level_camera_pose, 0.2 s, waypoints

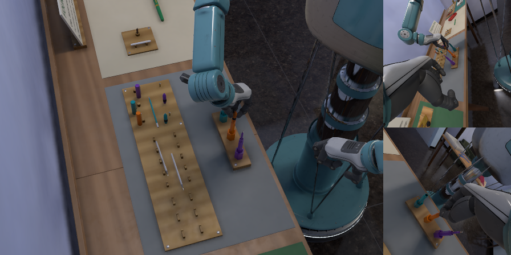R 114 970 726, 1 100 0, 81 0 58, 0, tips 17 39 124, 20 45 123, 4 56 125. L 321 891 507, 0 100 0, 78 0 -62, 29, tips 16 -17 107, 16 -77 108, 6 -44 75. Base. Camera 1097, 0 82 57, 100 0 0
R528742431501600500581500558000t500500500i500500500m500500500 L580723377500600500578500438029t500500500i500500500m500500500 B500500500

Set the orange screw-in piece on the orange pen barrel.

R529743432500600500599500512000t500508497i500498499m501495498 Lt500501500m500500499
